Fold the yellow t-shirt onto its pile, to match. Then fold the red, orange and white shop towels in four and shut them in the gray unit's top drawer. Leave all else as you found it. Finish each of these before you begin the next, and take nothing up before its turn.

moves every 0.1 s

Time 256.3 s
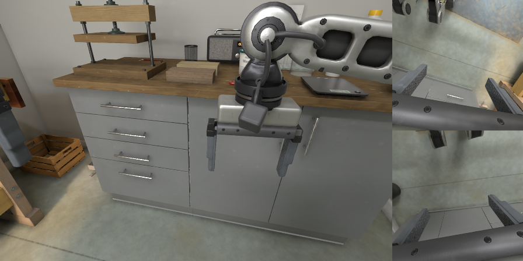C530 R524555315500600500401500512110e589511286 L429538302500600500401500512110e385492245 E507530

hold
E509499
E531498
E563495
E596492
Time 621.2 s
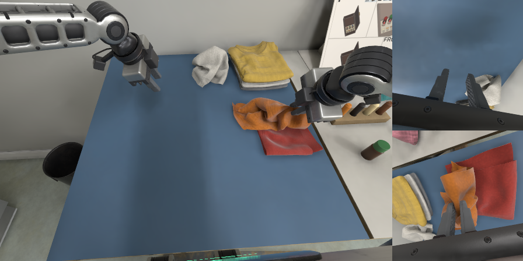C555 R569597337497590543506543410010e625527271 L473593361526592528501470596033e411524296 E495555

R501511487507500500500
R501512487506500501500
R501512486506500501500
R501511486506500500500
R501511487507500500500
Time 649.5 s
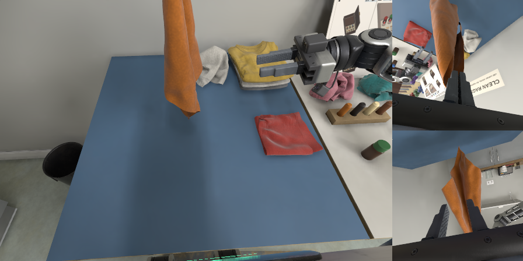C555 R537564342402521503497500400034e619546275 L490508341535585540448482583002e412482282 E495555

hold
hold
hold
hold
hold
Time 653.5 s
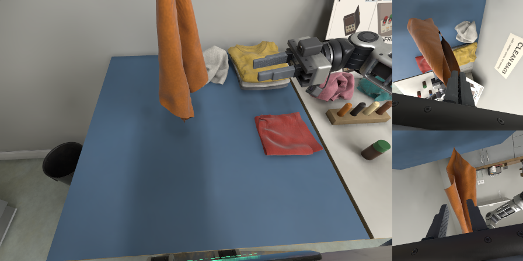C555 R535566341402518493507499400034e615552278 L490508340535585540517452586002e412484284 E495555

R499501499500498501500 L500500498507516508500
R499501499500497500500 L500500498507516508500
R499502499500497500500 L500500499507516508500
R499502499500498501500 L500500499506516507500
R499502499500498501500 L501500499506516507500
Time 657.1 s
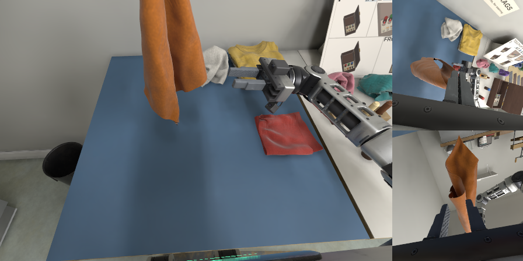C555 R521570340403480485515500401031e595575280 L490498336534585540589457515002e414483284 E495555

R484500501498502513500e471522495 L500487499
R484500501498502514500e469520495 L500487499
R484500501498502514500e468518495 L500487498
R484500501498502513500e467517496 L500487498
R484499501498502513500e468514496 L501487499
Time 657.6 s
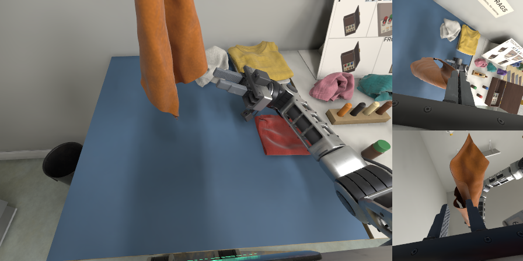C555 R513570341411456490512500401031e578585277 L490491336535585540589457515002e416480283 E495555

R484494500499501511500e474509497 L501491499
R484490500499501508500 L500495500
R484486500500501507500 L499497500
R484486499500501507497e478506496 L500497500
R484486499499501507500e477506495 L500497500
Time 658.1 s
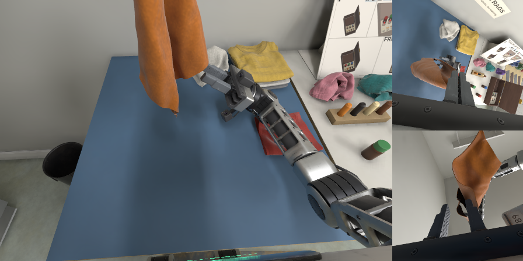C555 R504565341419442492510501400028e566589276 L490488335535585540589457515002e418479283 E495555

R484486500499502507500 L500497500
R485486500499502507500 L500497499
R486487500499501506500 L500498499
R491492500500500504500 L500498500
hold
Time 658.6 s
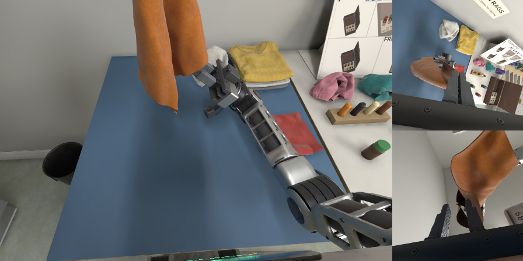C555 R497558341426433494508500400028e558590275 L490487335535585540589457515002e418478283 E495555

hold
hold
hold
hold
hold
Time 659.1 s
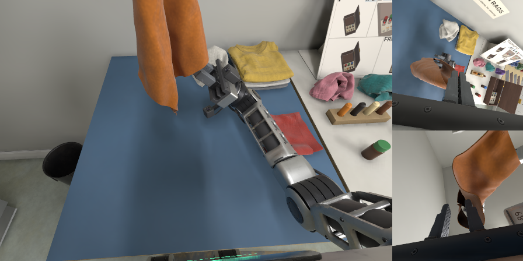C555 R497558341426433494508500400028e558590275 L490487335535585540589457515002e418478283 E495555

hold
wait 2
R492498500500500500496
R485495500
R484493500
R489492500
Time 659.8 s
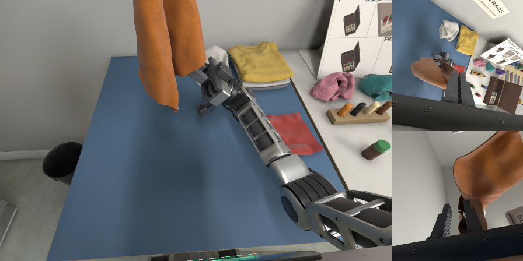C555 R492556341426433494508500400024e555590275 L490487335535585540589457515002e418478283 E495555

R491492500
R491492499
R490492499
R491492499
R491492499
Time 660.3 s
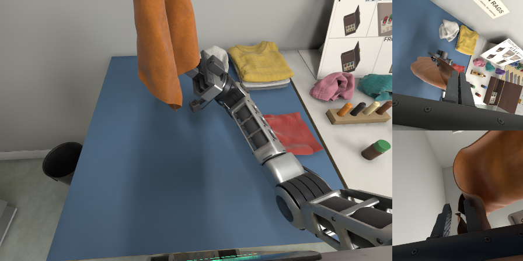C555 R487552340426433494508500400024e552589276 L490487335535585540589457515002e418478283 E495555

R491493500
R494495500
hold
hold
hold
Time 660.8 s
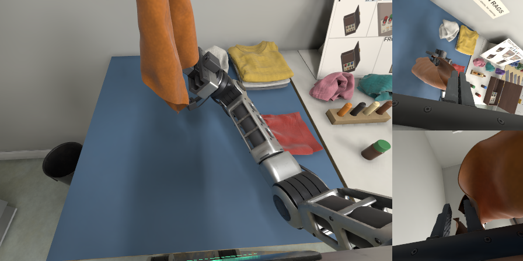C555 R485550340426433494508500400024e551589276 L490487335534585540589457515002e418478283 E495555

hold
hold
hold
hold
hold
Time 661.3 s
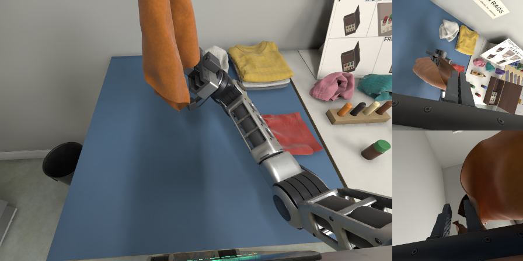C555 R485550340426433494508500400024e551589276 L490487335535585540589457515002e418478283 E495555

hold
hold
hold
hold
hold
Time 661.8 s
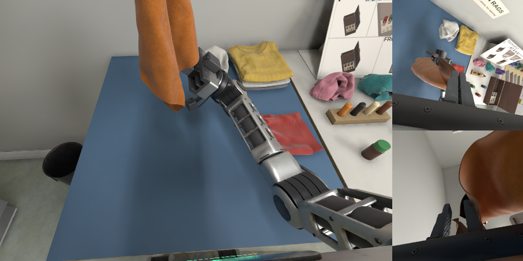C555 R485550340426433494508500400024e551589276 L490487335535585540589457515002e418478283 E495555

hold
hold
hold
R498500499500500500497
R495499499500500500496
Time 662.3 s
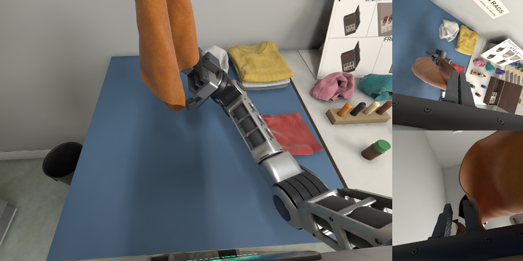C555 R484550340426433494508500400020e551589276 L490487335534585540589457515002e418478283 E495555

R494498499
R495498500
R497499500
hold
hold
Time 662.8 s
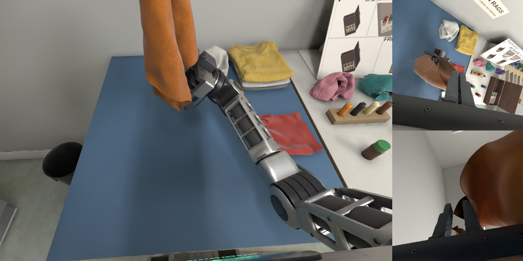C555 R483550340426433494508500400020e550589276 L490487335535585540589457515002e418478283 E495555

R500500500500500500490
hold
hold
hold
R500500500500500500495
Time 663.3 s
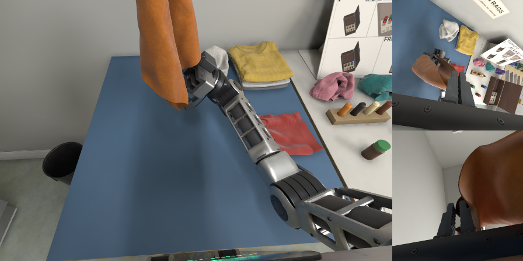C555 R483550340426433494508500400002e550589276 L490487335535585540589457515002e418478283 E495555

R500500500500500500495
hold
hold
hold
hold
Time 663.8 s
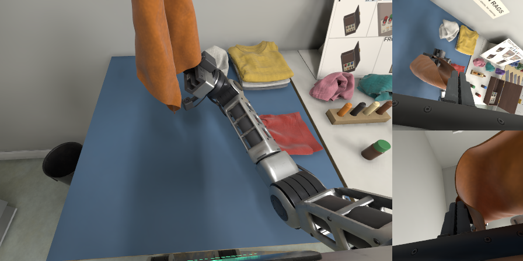C555 R483550340426433494508500400002e550589276 L490487335535585540589457515002e418478283 E495555

hold
hold
hold
hold
hold
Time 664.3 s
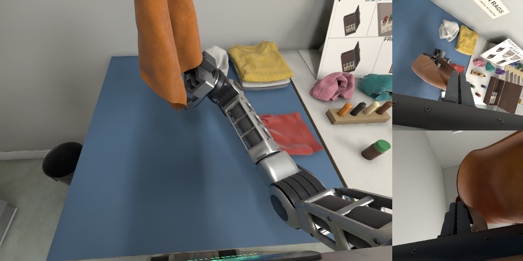C555 R483550340426433494508500400002e550589276 L490487335535585540589457515002e418478283 E495555

hold
hold
hold
hold
hold
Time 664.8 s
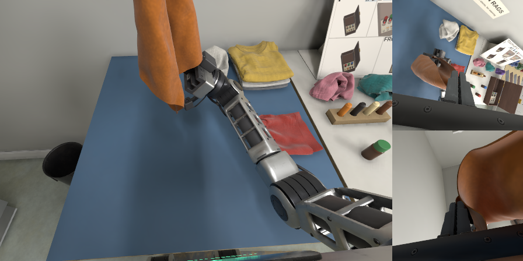C555 R483550340426433494508500400002e550589276 L490487335535585540589457515002e418478283 E495555

hold
hold
hold
hold
hold
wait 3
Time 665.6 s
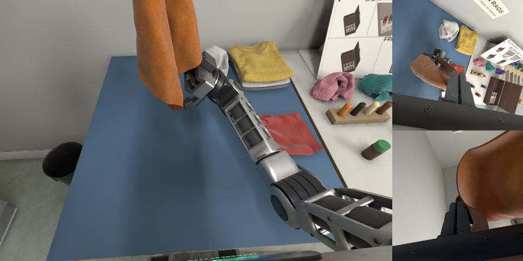C555 R483550340426433494508500400002e550589276 L490487335535585540589457515002e418478283 E495555

hold
hold
hold
hold
hold
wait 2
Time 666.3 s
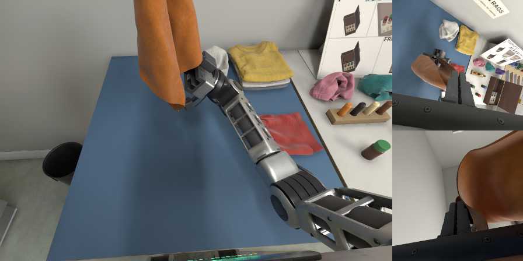C555 R483550340426433494508500400002e550589276 L490487335535585540589457515002e418478283 E495555

hold
hold
hold
hold
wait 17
R500501503501501492500e514498505 L499506496500504502500
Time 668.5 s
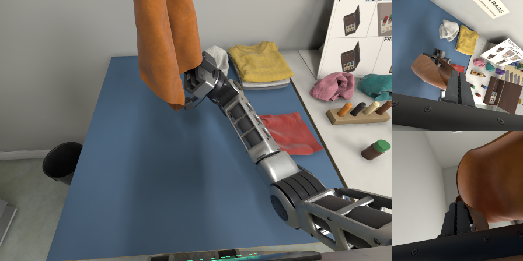C555 R482550340425434494508500400002e550589276 L490487335534585540589457515002e418478283 E495555

R500501507502501485500 L497511492501509504500
R501502509502501482500 L496513491502511504500
R501502509502501481500 L496513491502510504500
R501502508502500481500 L496513491501510504500
R502502508502500481500 L496513491501510504500
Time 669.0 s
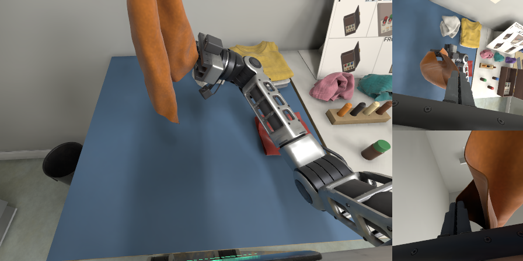C555 R483551345407463493507502400002e562585283 L488494330535586536593463497002e413482283 E495555

R502503508503500481500 L496514491502511504500
R502502509503501481500 L496514491502510504500
R503501508505501483500e521480517 L499515490501510505500e493504499
R504501506507500484500 L501517489500510505500
R504501506508499484500 L502518489500511504500
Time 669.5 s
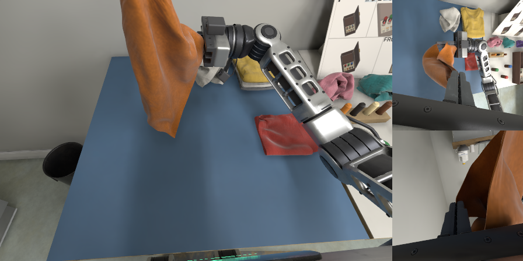C555 R484552349400495492508509401002e573575292 L488502325534588532593471478002e409486283 E495555

R503500506508500484500 L502519490501511504500
R503500506508500485500 L502519490501510504500
R504500505508499485500 L502518489501510504500
R505500506508499484500 L502518489500510504500
R505500507509500484500 L502519490500510504500
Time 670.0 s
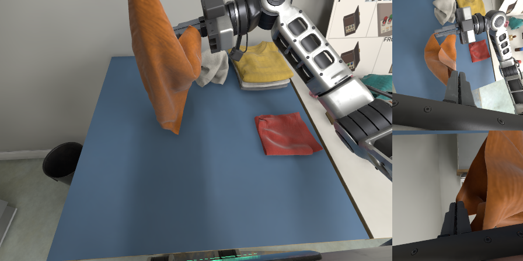C555 R486552352403525492513521403002e577564299 L489512320534590526589478461002e407490284 E495555

R505500507509500485500 L502519490500511504500e497505501
R505499506508499485500 L502518490501511504500
R505498504510497486500 L504516490501510504500
R506497503512494487500 L506515490501509504500
R507497503513493488500 L507514491501509504500
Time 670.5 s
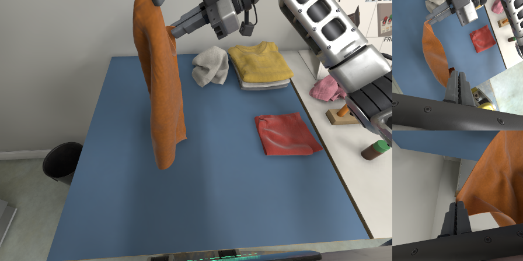C555 R490551354413550495525534409002e578554305 L491521314531592522582486444002e407493286 E495555

R506496503513492488500 L508513491501509504500
R506496503513492488500 L508513490501509505500
R506496503512492488500 L507514491501509505500
R507497503512493488500 L507514491501509504500
R507496503513493488500 L508514491501509504500
